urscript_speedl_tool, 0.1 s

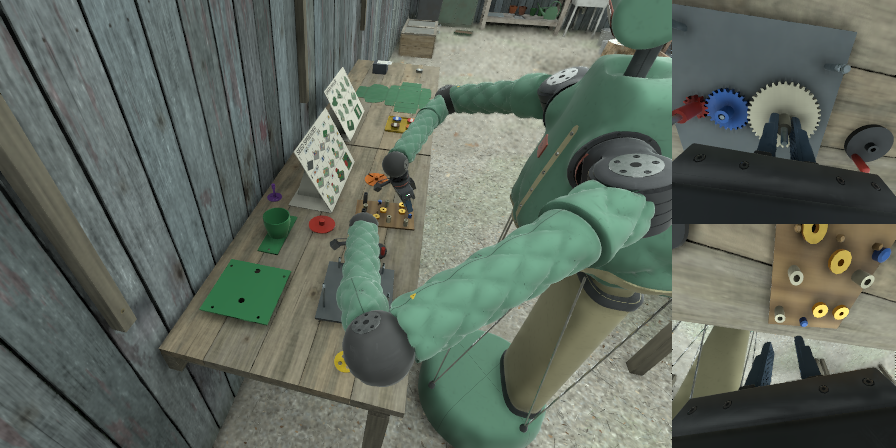R 286 838 1071, 36 93 9, -24 0 97, 30. L 91 900 782, 0 100 0, 28 0 96, 16. Base. Camera 944, 1 66 75, 100 -2 0

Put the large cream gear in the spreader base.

speedl(in_tool([0.000, 0.000, 0.000, 0.00, 0.00, 0.00]), a=5) # right
rq_move(186) # right
speedl(in_tool([0.000, 0.000, 0.000, 0.00, 0.00, 0.00]), a=5) # left
rq_move(255) # left
set_base([0.000, 0.000, 0.00])
